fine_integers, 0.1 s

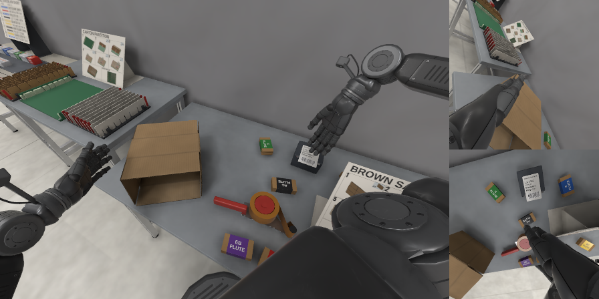R 278 -442 335, 33 83 -44, -16 -41 -90, 30, tips 55 104 74, 27 143 96, 5 153 102, -17 144 99, -40 123 85. L 481 38 294, 5 -99 -12, -97 -8 23, 28, tips 56 -104 74, 26 -140 100, 4 -153 102, -17 -142 101, -39 -121 87. Base. Head -32 46. Camera 64 -45 670, 58 -37 -73, -53 -85 1
27810,-44168,33536,-20025,3779,-2363,2970,5532,10368,7433,2688,14340,9648,466,15336,10185,-1733,14427,9856,-4028,12288,8515,48060,3803,29431,14468,-10803,10157,2834,5594,-10354,7425,2601,-14031,10021,432,-15346,10245,-1681,-14167,10079,-3920,-12098,8732,0,0,0,-5601,8034

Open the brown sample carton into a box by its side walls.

27815,-44147,33539,-20026,3782,-2356,2956,5540,10363,7435,2682,14297,9718,463,15333,10190,-1731,14383,9886,-4033,12287,8514,48060,3806,29444,14467,-10813,10161,2562,5563,-10379,7447,2501,-13531,10621,432,-15280,10305,-1568,-13594,10639,-3620,-11698,9231,21,18,0,-5576,8028
